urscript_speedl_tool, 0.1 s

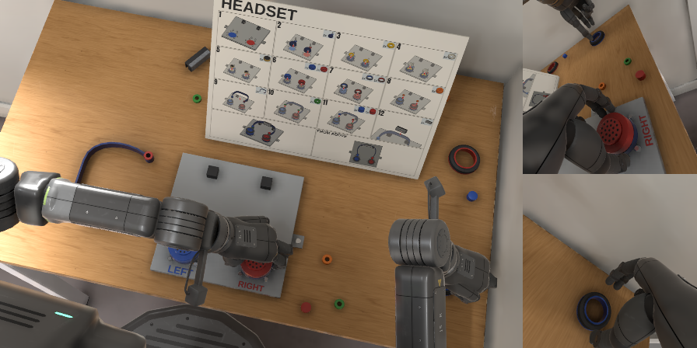R 342 1038 211, 0 100 0, 98 0 -21, 68, tips 14 5 124, 23 88 126, 7 89 125, -10 40 66, -21 39 60. L 1 1041 235, 3 100 0, -100 2 -4, 62, tips 16 -8 124, 24 -85 126, 6 -85 126, -10 -40 61, -22 -39 55. Base. Camera 1083, 1 93 36, 100 -1 0

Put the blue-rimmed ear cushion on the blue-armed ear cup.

speedl(in_tool([-0.003, -0.001, -0.002, 0.00, 0.00, 0.00]), a=5) # right
rq_move(73) # right
set_thumb([0.000, 0.000, 0.000]) # right
set_index([0.000, 0.000, 0.000]) # right
set_middle([0.000, 0.000, 0.000]) # right
set_ring([0.000, 0.000, 0.000]) # right
set_little([0.000, 0.000, 0.000]) # right
speedl(in_tool([0.000, 0.000, 0.000, -0.04, -0.04, -1.84]), a=5) # left
rq_move(90) # left
set_thumb([0.000, 0.000, 0.000]) # left
set_index([0.000, 0.000, 0.000]) # left
set_middle([0.000, 0.000, 0.000]) # left
set_ring([0.000, 0.000, 0.000]) # left
set_little([0.009, 0.001, 0.016]) # left
set_base([0.000, 0.000, 0.00])
